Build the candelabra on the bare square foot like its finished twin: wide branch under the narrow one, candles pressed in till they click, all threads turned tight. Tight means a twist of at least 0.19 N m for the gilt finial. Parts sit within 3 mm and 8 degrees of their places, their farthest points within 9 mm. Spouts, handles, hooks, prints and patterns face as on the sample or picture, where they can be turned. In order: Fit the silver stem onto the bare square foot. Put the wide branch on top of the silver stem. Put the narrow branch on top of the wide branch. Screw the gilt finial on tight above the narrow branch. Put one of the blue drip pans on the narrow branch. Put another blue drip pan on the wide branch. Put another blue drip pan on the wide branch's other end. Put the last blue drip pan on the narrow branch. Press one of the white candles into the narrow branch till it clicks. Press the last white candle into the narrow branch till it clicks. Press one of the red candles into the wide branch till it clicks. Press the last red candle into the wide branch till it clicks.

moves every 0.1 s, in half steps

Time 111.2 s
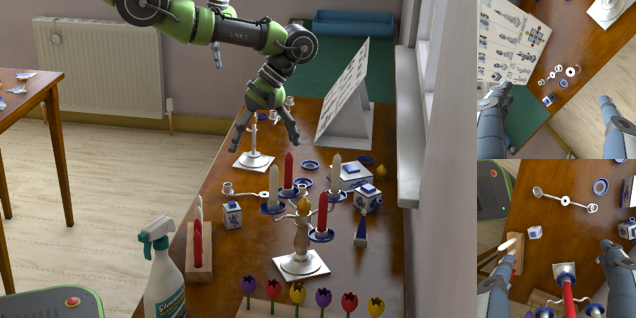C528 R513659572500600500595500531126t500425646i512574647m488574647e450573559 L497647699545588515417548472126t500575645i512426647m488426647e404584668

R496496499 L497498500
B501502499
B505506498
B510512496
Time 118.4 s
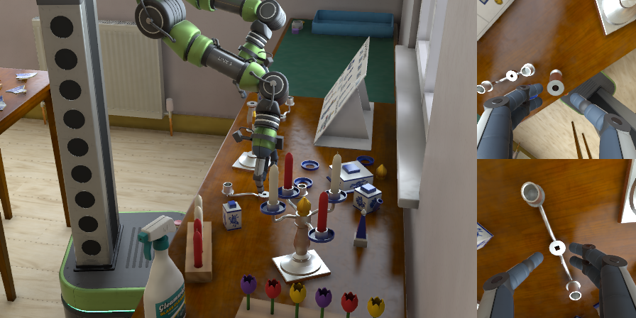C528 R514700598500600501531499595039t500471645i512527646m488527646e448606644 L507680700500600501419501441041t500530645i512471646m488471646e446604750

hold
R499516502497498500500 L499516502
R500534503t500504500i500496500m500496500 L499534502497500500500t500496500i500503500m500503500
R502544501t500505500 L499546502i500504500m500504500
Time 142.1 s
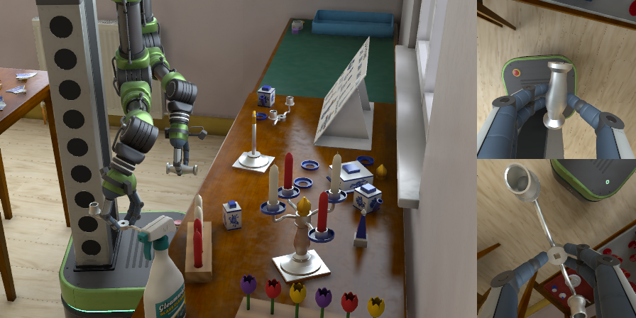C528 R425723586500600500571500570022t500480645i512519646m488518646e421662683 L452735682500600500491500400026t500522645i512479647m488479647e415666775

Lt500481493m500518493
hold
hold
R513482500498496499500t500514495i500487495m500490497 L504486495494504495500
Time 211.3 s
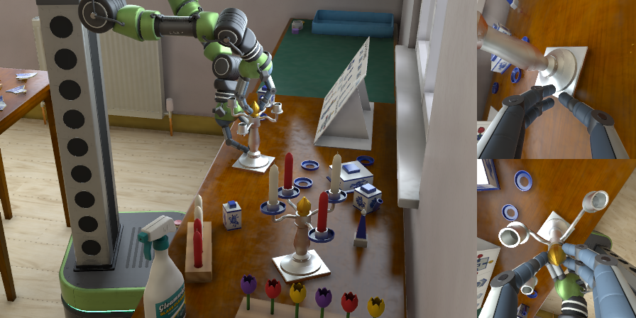C528 R508668644498600501404499471018t500481644i512517646m488516646e408606657 L504705658550570449422562508004t500512645i512490646m488490646e446599734

R500498500500482497500t500499500i500501500m500501500
R500498500498418499500t500498500i500502500m500502500
R500498500500386500500t500497500i500503500m500503500 Lt500517505
R500498503501372498500
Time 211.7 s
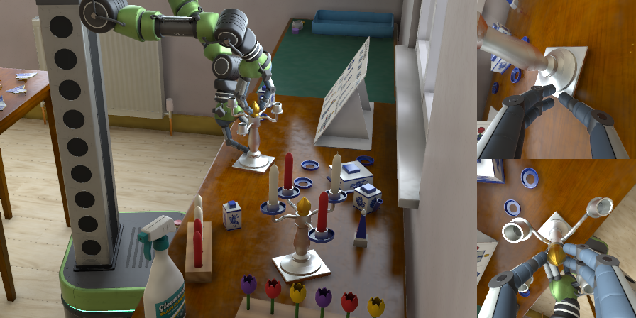C528 R508668644499600499417499444023t500478645i512519646m488518646e411607658 L504705658550570449422562508004t500511645i512490646m488490646e447599734

R500498503503366500500t500499500
R500500503503364500500t500503501i500498500m500499501
R500500500502366501500t500503501 Lt500517505
R499498502502400501500
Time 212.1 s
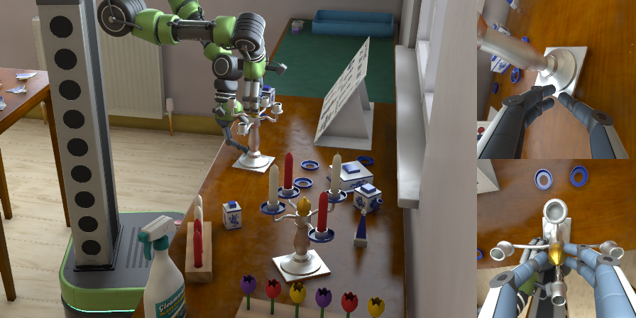C528 R508668644500600500485500401023t500479645i512519646m488519647e424608654 L504705658550570449422562508004t500511645i512490646m488490646e446599734

R500498500502486501500t500502499i500497499m500497499
R500500500502568501500t500506498i500495499m500494498
R499500502500618500500t500504498i500496499m500495498
R499498502500632500500m500497499
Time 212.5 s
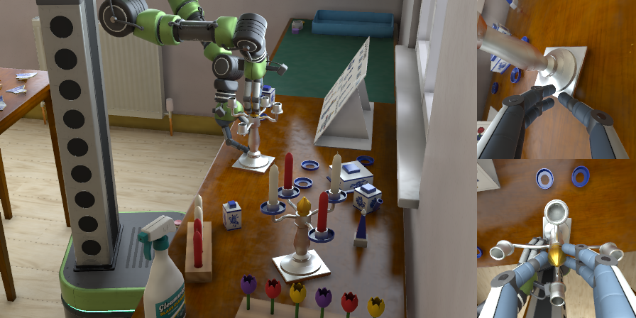C528 R509668644499600500468500405019t500480645i512517646m488518646e422608655 L504705658550570449422562508004t500511646i512490646m488490646e446599734

R499498502500634500500t500504499m500496499
R499498502500632500500t500505499i500496499m500495499
R499498502498624499500t500507498m500494498
R499498502500608497500t500506498m500495499
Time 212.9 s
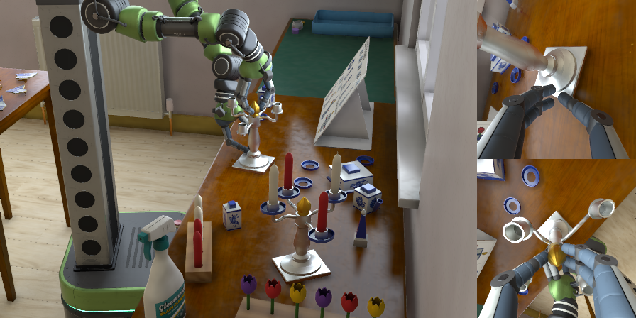C528 R508668644498600501409498458019t500480645i512516646m488517646e410606658 L504705658550570449422562508004t500511646i512490646m488490646e446599734

R499498502500544497500t500502499i500499499m500499499
R500498503500468497500t500499500i500501500m500501500
R500498503498410499500t500498500i500502500m500502500
R500498503498382499500t500497500i500503500m500504500
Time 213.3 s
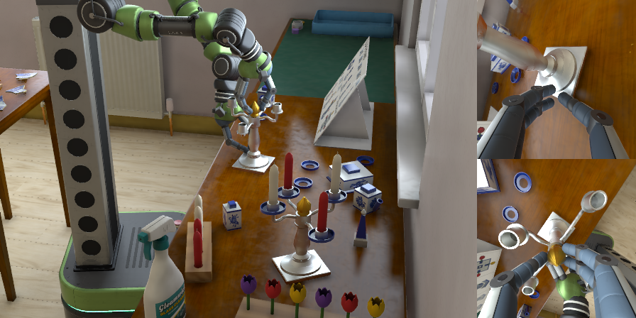C528 R508668644499600500410499457022t500479645i512518646m488518646e410606658 L504705658550570449422562508004t500511646i512490646m488490646e446599734

R500498503501370498500m500503500
R502498501501366498500
R500498500503366500500t500501500m500499500
R500500500502366501500t500505499i500496499m500495499
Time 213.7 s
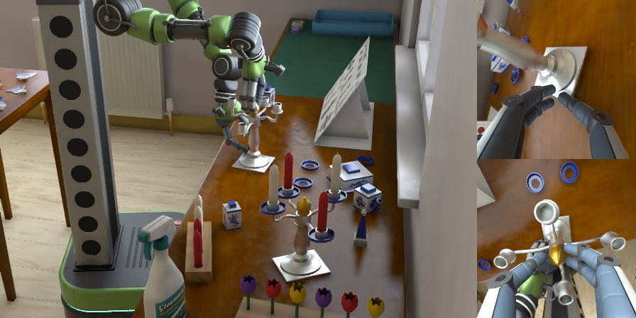C528 R508668644500600500469500405026t500477645i512520646m488521646e421608655 L504705658550570449422562508004t500511646i512490646m488490646e446599734

R500498500502416501500t500504500i500498500m500498500
R500498500499504502500t500502500m500498500
R500500500499582502500t500504499i500496499m500496499
R500500500500622500500t500508497i500493498m500492498
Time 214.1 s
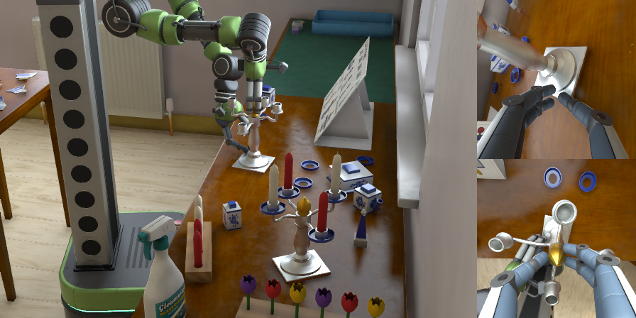C528 R508668644499600499483499401021t500480645i512518646m488518646e424608654 L504705658550570449422561508004t500511646i512490646m488490646e446599734

R500500500500632500500
R500498500500634500500t500509497i500493498m500492497
R500498500498630499500
R499498502500622497500m500493498
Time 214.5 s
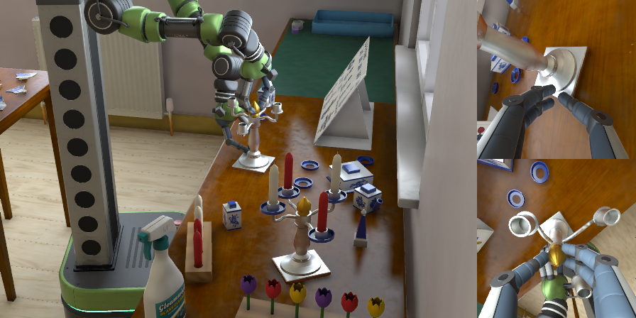C528 R509668644498600500416498445018t500481644i512516646m488517646e412607657 L504705658550570449422562508004t500511646i512490646m488490646e446599734

R499498502498598496500t500506498i500496499m500495498
R499498502500528497500t500502500i500499500m500499500
R499498502498456499500t500499500i500501500m500501500
R499498502500402500500t500498500i500502500m500502500
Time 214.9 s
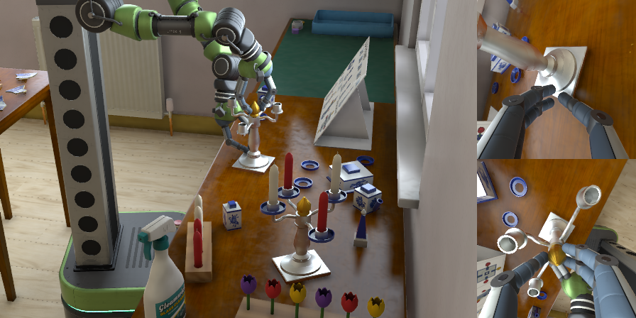C528 R508668644499600501405499470020t500480645i512517646m488517646e408606658 L504705658550570449422562508004t500511646i512490646m488490646e446599734

R500500503500378500500t500498500i500502500m500503500
R500500503501368498500i500502500 Lt500518504
R502498501501366498500t500498501i500500501m500500501
R500498500501366498500t500502500i500498500m500498500
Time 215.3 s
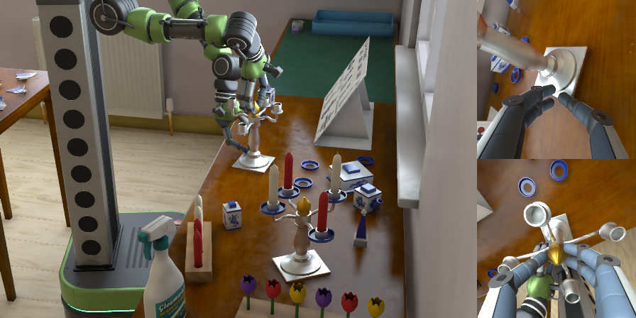C528 R508668644500600500454499411025t500478645i512520646m488520646e419608656 L504705658550570449422562508004t500511645i512490646m488490646e446599734

R500498500502368501500t500506498i500495498m500494498
R500498500502432501500t500501500i500499500m500499500
R502498501502522501500t500500501i500499500m500499500
R500498500499594502500t500503499i500496499m500496499
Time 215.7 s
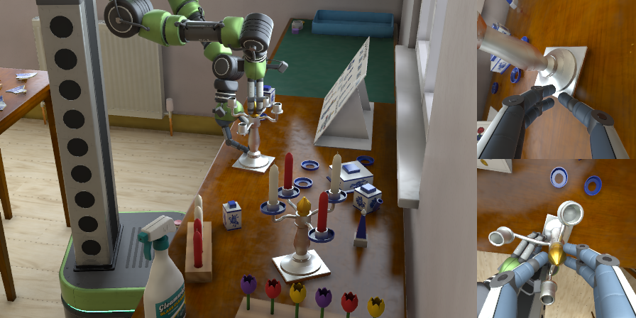C528 R508668644500600500497500400022t500479645i512518646m488518646e426608654 L504705658550570449421561508004t500511645i512490646m488490646e446599734

R500498500499626502500t500507497i500494498m500494498
R499498502500634500500t500505498i500497499m500495498
R500498500498634499500t500505498i500497499m500495498
R500498500500628497500t500506498i500496499m500494498 Lt500517505
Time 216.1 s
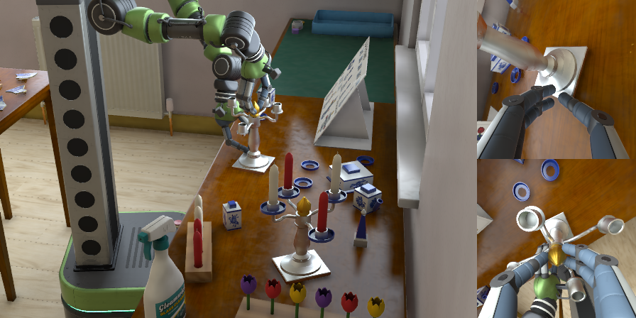C528 R508668644498600500426499432020t500480644i512517646m488517646e414607657 L504705658550570449422562508004t500511645i512490646m488490646e446599734

R500498500500622497500t500507498i500495498m500493498
R500498500500586497500t500504499i500497499m500496499
R499498502498512499500t500501500i500499500m500499500
R499498502498440499500t500499500i500502500m500502500
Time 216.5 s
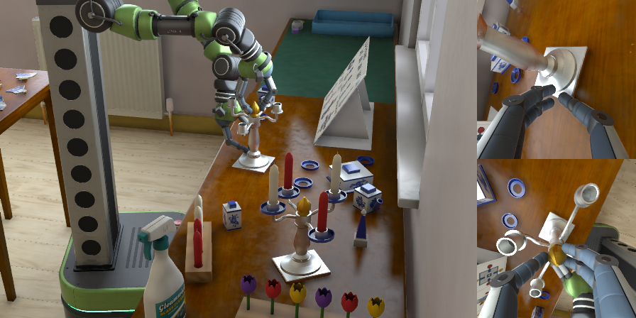C528 R508668644499600501403499478020t500480645i512517646m488517646e408606657 L504705658550570449422562508004t500511645i512490646m488490646e446599734

R499498502498394499500t500497500i500503500m500503500
R500498503500376497500
R500498503501370498500
R502498501501368498500t500503501i500499501m500499501 Lt500517505
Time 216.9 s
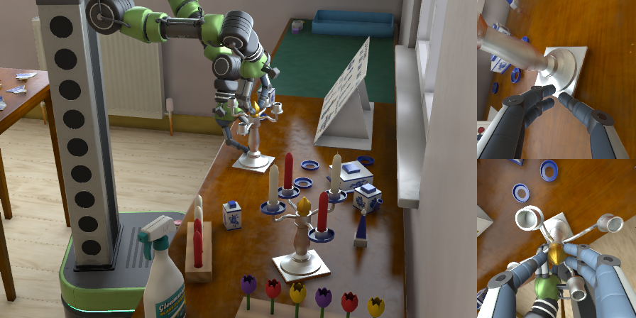C528 R508668644499600500440499420025t500477645i512520646m488520646e416607657 L504705658550570449422562508004t500511645i512490646m488490646e446599734

R501498498500368500500m500498500
R500500500502374501500t500501500i500501500m500500501
R500500500502412501500t500503499i500497499m500496499
Rt500507497i500494498m500493498
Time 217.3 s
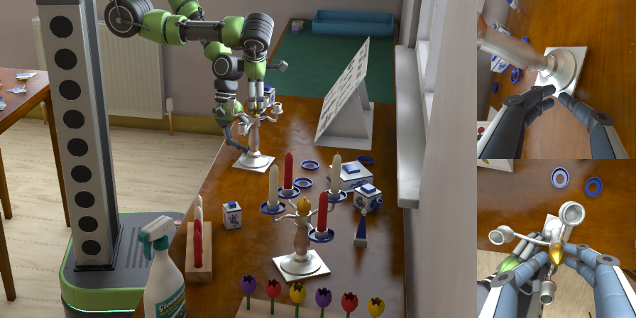C528 R508668644500600500510500401022t500479645i512519646m488519647e428608653 L504705658550570449422562508004t500511645i512490646m488490646e446599734

Rt500510497i500491498m500490497
R499498502t500508498i500493499m500493498
hold
Rt500505499i500496499m500495499
Rt500504499i500497499m500496499
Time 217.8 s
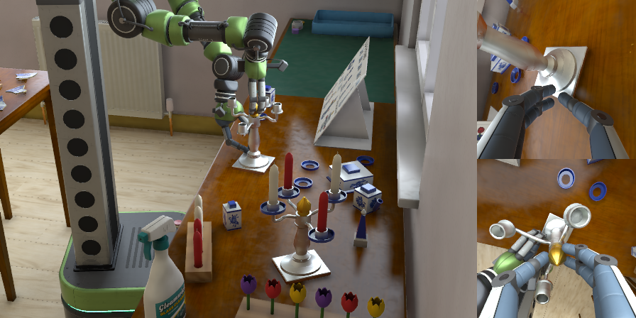C528 R508668644500600500515500401019t500481645i512517647m488517647e429608653 L504705658550570449422562508004t500511645i512490646m488490646e446599734

R499498502500524500500t500502499i500498499m500497499
R500500500500568500500t500501499i500499499m500498499
R500500500500608500500
R500498500500628500500
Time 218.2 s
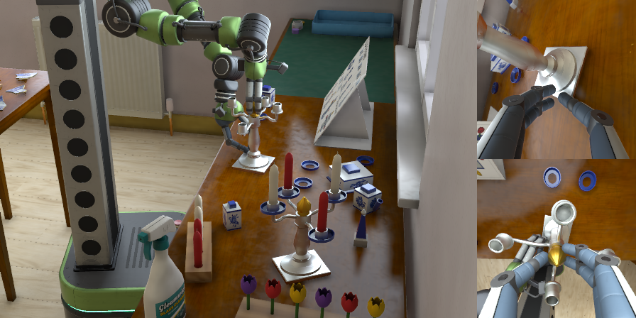C528 R509668644499600500491500400020t500480645i512517646m488518647e424608654 L504705658550570449422562508004t500511645i512490646m488490646e446599734

R499498502500632500500t500505499i500497500m500496499
R499498502498634499500t500507498i500495499m500494498
R500498500498630499500t500509497i500494498m500493497
R500498500500622497500i500493497m500492497
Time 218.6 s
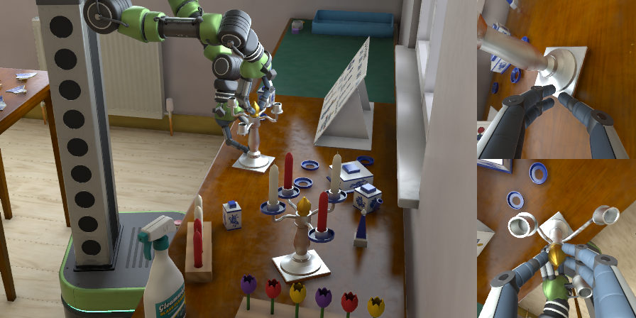C528 R509668644498600500415499447019t500481645i512517646m488517646e412607658 L504705658550570449422562508004t500511645i512490646m488490646e446599734

R500498500500598497500t500506498i500496498m500495498
R499498502500528497500t500501500i500499500m500499500
R500498503498454499500t500499500i500501500m500501500
R500498503500402500500t500497500i500502500m500503500
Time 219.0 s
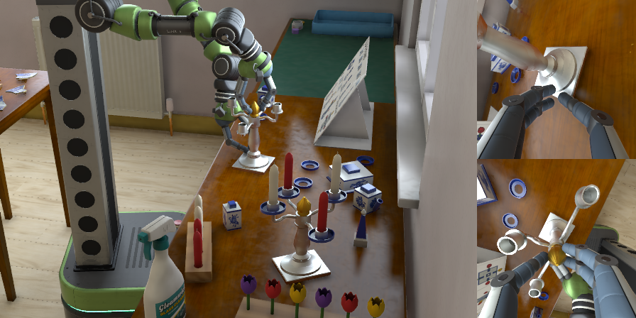C528 R508668644500600501402500478020t500480645i512517646m488517646e408606658 L504705658550570449422562508004t500511645i512490646m488490646e446599734

R500500503500378500500t500497500i500504500m500504500
R500500503501370498500i500503500
R502498501501366498500t500500501i500499500m500499500 Lt500517505
R500498500503366500500t500501500i500499500m500498500
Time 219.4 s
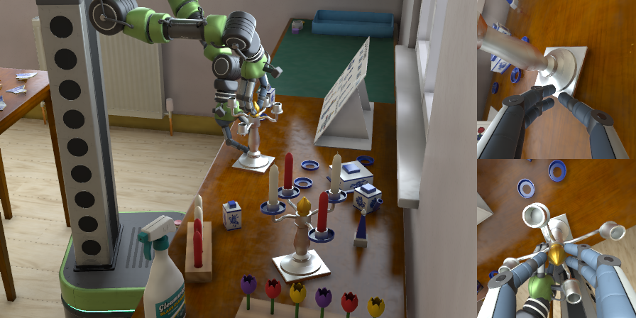C528 R508668644500600499451499413026t500477645i512520646m488521646e418607656 L504705658550570449422562508004t500511646i512490646m488490646e446599734

R500498500502368501500t500500501i500500501m500499500
R500498500502432501500t500501500i500499500m500499500
R502498501502522501500t500506498i500496499m500496499
R500500500500594503500t500510497i500493498m500493498
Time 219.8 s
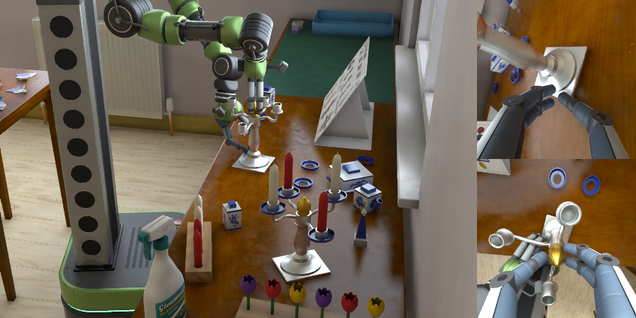C528 R509668644500600500494500400023t500479645i512519646m488519646e426608654 L504705658550570449421561508004t500511646i512490646m488490646e446599734

R499500502500626500500t500510497i500493498m500493498
R497498500500634500500t500505498i500497499m500495498
R497498500498634499500t500506498i500496499m500494498 Lt500518505
R499498502498628499500t500507498m500493498
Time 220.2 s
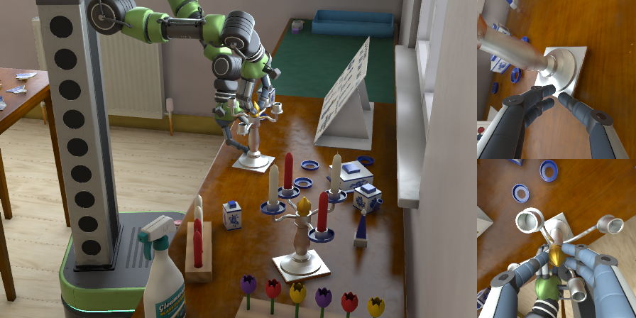C528 R509668644498600500425499434019t500481644i512516646m488518646e414607657 L504705658550570449422562508004t500511646i512490646m488490646e446599734

R499498502500622497500t500508497i500495498
R499498502500588497500t500505499i500497499m500496499
R500498503500514497500t500501500i500499500m500499500
R500498503498442499500t500498500i500501500m500501500
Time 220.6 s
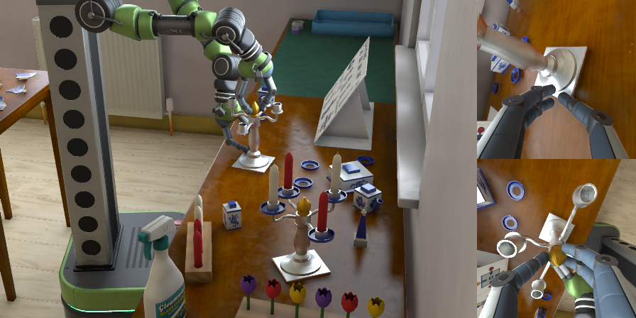C528 R509668644499600501402499481020t500481645i512517646m488518646e408606657 L504705658550570449422562508004t500511646i512490646m488490646e446599734

R500498503500396500500t500497500i500503500m500503500
R500498503501376498500
R500498503501368498500
R502498501501366498500t500502500i500499500m500498500
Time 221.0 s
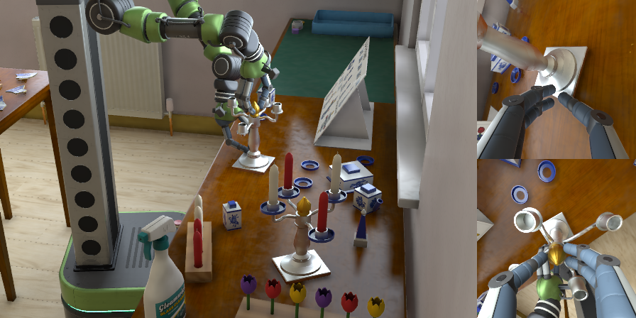C528 R508668644499600500437499422025t500478645i512519646m488521646e416607657 L504705658550570449422562508004t500511646i512490646m488490646e446599734

R500498500500366500500
R500498500502376501500t500506499i500495499m500495499
R500500500502448501500t500510497i500492498m500492498
R500500500502538501500
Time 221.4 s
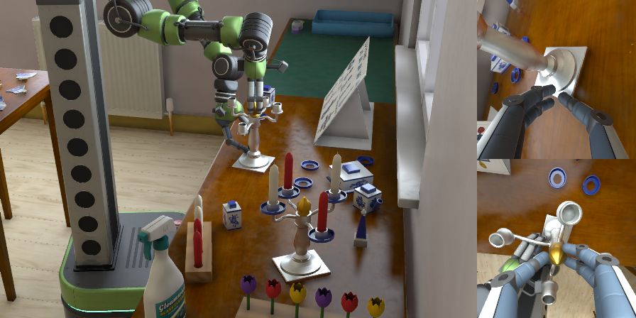C528 R509668644500600500501500400019t500481645i512517646m488518646e427608653 L504705658550570449422562508004t500511646i512490646m488490646e446599734

R500500500500604500500i500492498m500492498
R500498500500628500500t500508497
R500498500500634500500
R500500500500634500500
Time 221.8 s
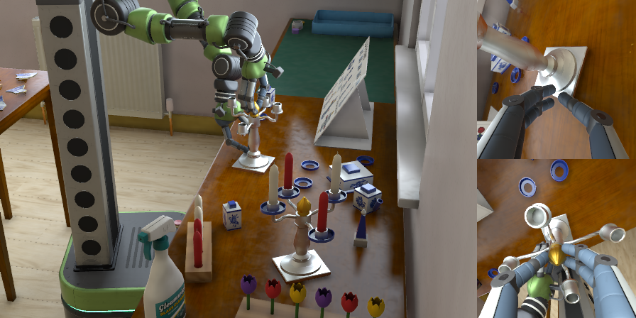C528 R509668644499600500437499423018t500481644i512516646m488517646e416607657 L504705658550570449422562508004t500511646i512490646m488490646e446599734

R500500500498628499500
R500500500498620499500t500507498i500494498m500494498
R500498500500572497500t500504499i500497499m500497499 Lt500518504
R500498503500496497500t500501500i500500501m500500501
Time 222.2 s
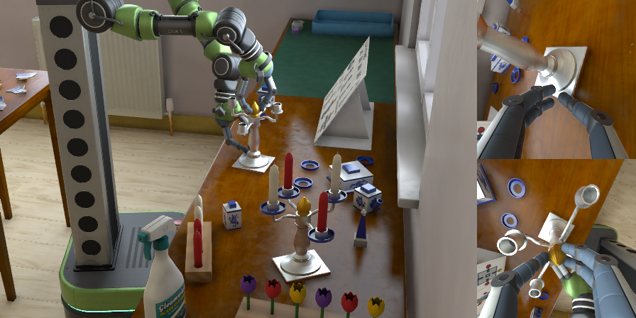C528 R509668644499600501402499482019t500481644i512517646m488517646e408606657 L504705658550570449422562508004t500511646i512490646m488490646e446599734

R499500502498430499500t500499500i500501500m500501500
R500500503498390499500t500497500i500502500m500503500
R500500503501374498500i500503499
R500500503501366498500
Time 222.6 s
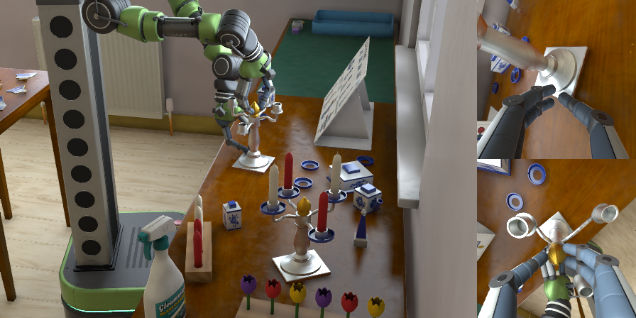C528 R508668644499600500425499434024t500478645i512519646m488520647e413607657 L504705658550570449422562508004t500511645i512490646m488490646e446599734

R500498500501366498500t500503501i500501500m500498500
R500498500500366500500t500503500i500497500m500496499
R500498500502386501500t500502501i500498501m500498500
R500498500502466501500t500502499i500499500m500498499
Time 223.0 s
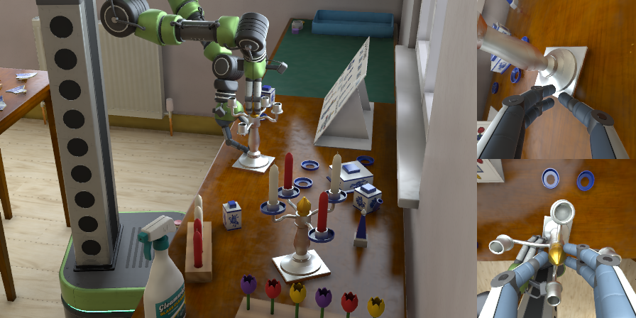C528 R509668644500600500496500400022t500479645i512518646m488519647e426608654 L504705658550570449422562508004t500511645i512490646m488490646e446599734

R500500500502554501500t500506498i500497499m500495499
R500500500499612502500t500509496i500495497m500492497
R500498500500630500500i500495498
R500498500500634500500t500506498i500497499m500494498
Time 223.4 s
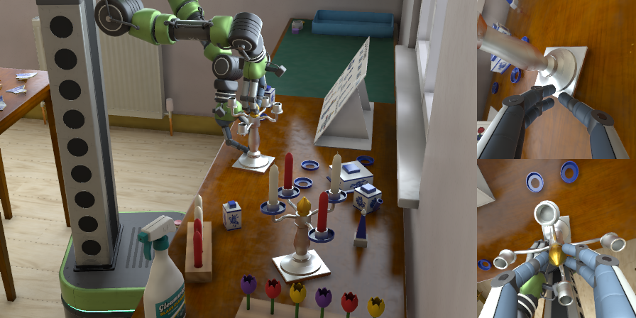C528 R509668644499600500460499409019t500481645i512517645m488518646e419608656 L504705658550570449422562508004t500511645i512490646m488490646e446599734

R498498499498632499500t500507498m500493498 Lt500518505
R500498500498626499500t500508498i500496499m500492498
R499498502500616497500i500495499
R499498502500558497500t500504499i500498500m500497499
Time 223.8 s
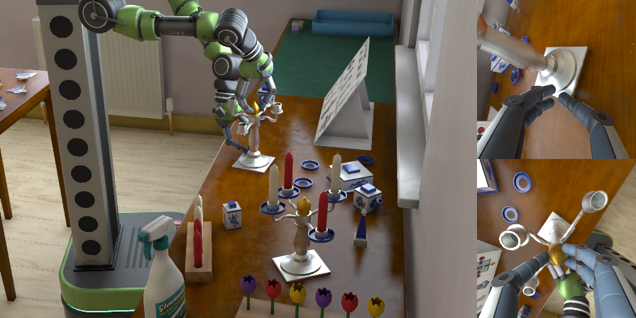C528 R509668644498600501403499474019t500481645i512517645m488518646e409606657 L504705658550570449422562508004t500511645i512490646m488490646e446599734

R499498502500482497500t500499500i500501500m500501500 Lt500517505
R499498502498420499500t500498500i500502500m500502500
R499498502498386499500t500498500i500503500m500503500
R500498503501372498500
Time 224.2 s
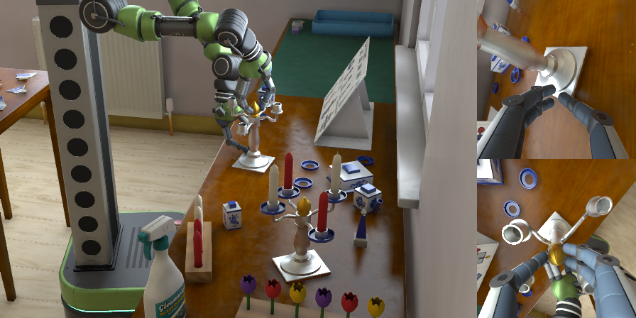C528 R508668644499600500415499447023t500478645i512519646m488520647e411606658 L504705658550570449422562508004t500511645i512490646m488490646e446599734

R502498501501366498500
R502500501501366498500m500499500
R500500500500366500500t500504499i500498500m500496499
R499498502502382501500t500501501i500500501m500498500
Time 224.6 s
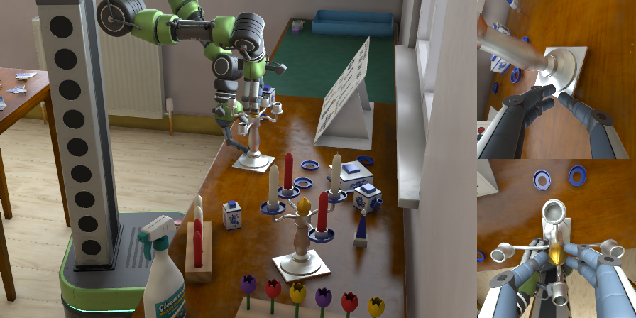C528 R508668644500600500482500402024t500479645i512520646m488520646e424608654 L504705658550570449422562508004t500511645i512490646m488490646e446599734

R499498502502426501500t500501500i500500501m500499500
R500498500502468501500t500504498i500497499m500497499
Rt500508497i500494498m500494498
R500498500499498502500t500504499i500497499m500497499
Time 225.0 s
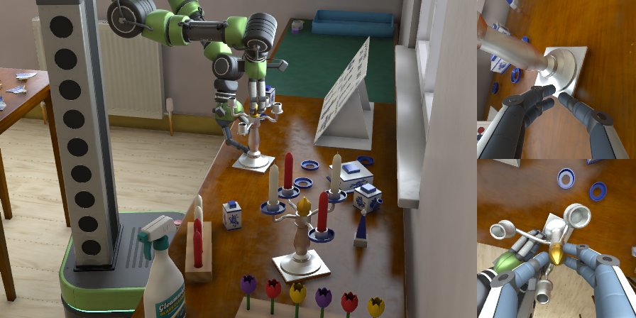C528 R508668644500600500515501401021t500481644i512519646m488518646e429608653 L504705658550570449422562508004t500511645i512490646m488490646e446599734

hold
Rt500504499i500498499m500496499
R500500500500518500500t500506498i500497499
R500500500500560500500
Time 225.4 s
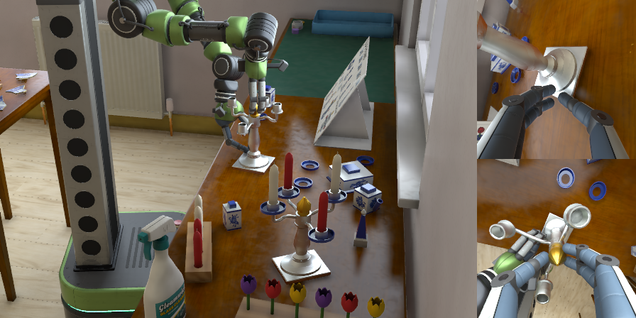C528 R509668644499600500513500401020t500481645i512518646m488518646e429608653 L504705658550570449422562508004t500511645i512490646m488490646e446599734

R500498500498602499500i500497499m500495499
R500498500498626499500
R500498500500632500500t500506498i500496499
R500500500501634498500t500507498m500494498
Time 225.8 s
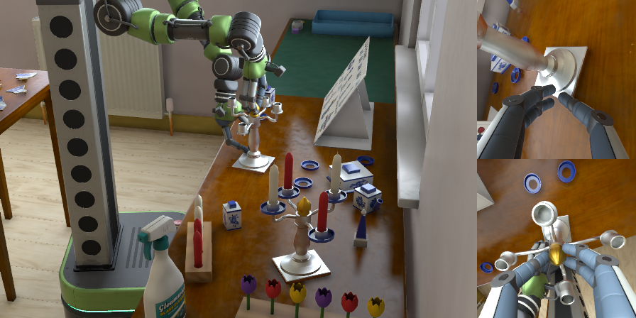C528 R509668644499600500447499416019t500481644i512517646m488518646e418607656 L504705658550570449422562508004t500511645i512490646m488490646e446599734

R500500500500630497500t500508498i500495499m500493498
R498498499500624497500t500509497i500494498m500492497
R499498502500608497500t500507498i500496499m500494498 Lt500517505
R499500502500542497500t500503499i500499499m500498499
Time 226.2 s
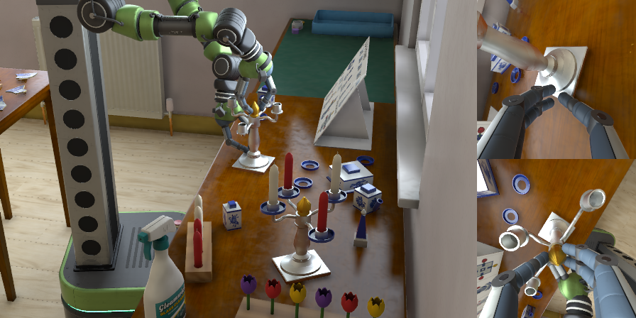C528 R509668644499600501405499469018t500481645i512517646m488517646e408606657 L504705658550570449422562508004t500511646i512490646m488490646e446599734

R499498502498468499500t500499500i500501500m500501500
R499500502500410500500t500498500i500502500m500502500
R500500503500382500500t500497500i500503500m500503500
R500500503501370498500
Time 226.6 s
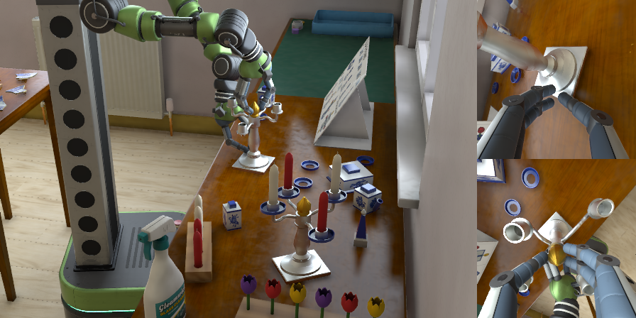C528 R508668644499600500418499443023t500479645i512519646m488519646e412607658 L504705658550570449422562508004t500511646i512490646m488490646e446599734

R500498503501366498500
R500498500500364500500m500499500
R500498500502364501500t500504499i500497500m500496499
R500498500502416501500t500499500i500501500m500501500
